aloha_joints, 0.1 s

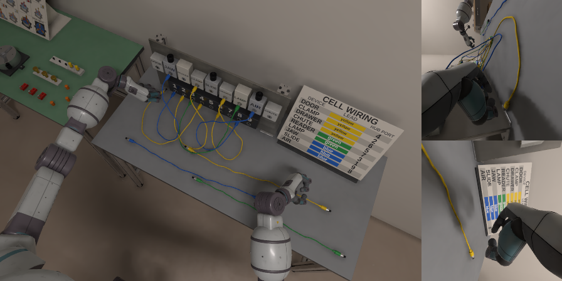R joints 55 41 -24 101 -5 -75 -1, 820 -476 104, 19 -75 -63, 98 18 8, 7, tips 24 39 133, 27 78 136, 8 54 93. L joints 83 31 -30 38 104 -74 -145, 982 367 60, 73 -29 -61, 32 94 -7, 7, tips 24 -39 133, 27 -77 135, 9 -55 93. Torso joints 442. Base. Camera 365 -266 1279, 37 20 -91, 46 -89 0
[1.457, 0.548, -0.519, 0.656, 1.815, -1.295, -2.528, 0.06, 0.024, -0.039, 0.133, 0.027, -0.077, 0.135, 0.009, -0.055, 0.093, 0.958, 0.710, -0.419, 1.769, -0.080, -1.304, -0.019, 0.06, 0.024, 0.039, 0.133, 0.027, 0.078, 0.136, 0.008, 0.054, 0.093, 0.442, 0.000, 0.000, 0.000]

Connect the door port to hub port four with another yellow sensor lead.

[1.533, 0.494, -0.526, 0.489, 1.803, -1.326, -2.613, 0.06, 0.024, -0.039, 0.133, 0.027, -0.077, 0.135, 0.009, -0.055, 0.093, 0.956, 0.709, -0.397, 1.679, -0.126, -1.289, 0.016, 0.06, 0.024, 0.039, 0.133, 0.026, 0.077, 0.135, 0.008, 0.055, 0.093, 0.442, 0.000, 0.000, 0.000]
